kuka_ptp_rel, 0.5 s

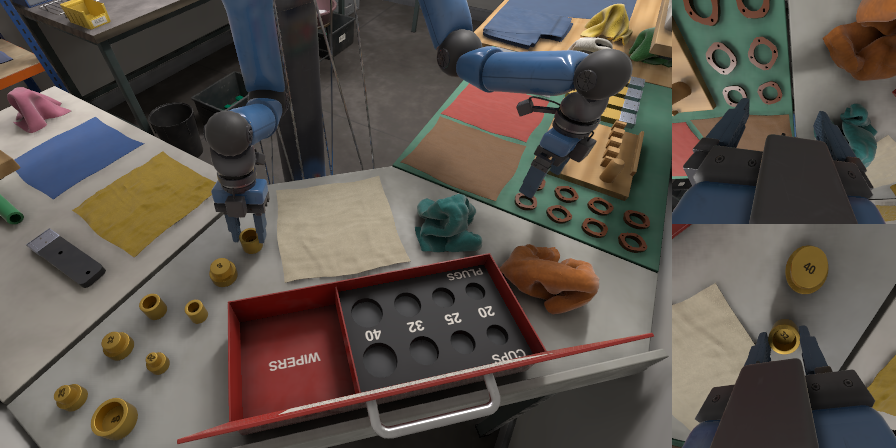R joints 42 -12 130 0 -107 1, 307 -422 39, 15 -14 -98, -68 -73 0, 43. L joints -12 39 74 0 -113 12, 630 101 106, 0 0 -100, 0 -100 0, 94. Torso joints 615. Base. Camera 782 -570 625, -50 40 -77, 64 77 -2

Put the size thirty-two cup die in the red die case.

R: PTP_REL {A1 -1.19, A2 2.35, A3 2.94, A4 -0.10, A5 -4.59, A6 0.64}
R: GRIP(33.2)
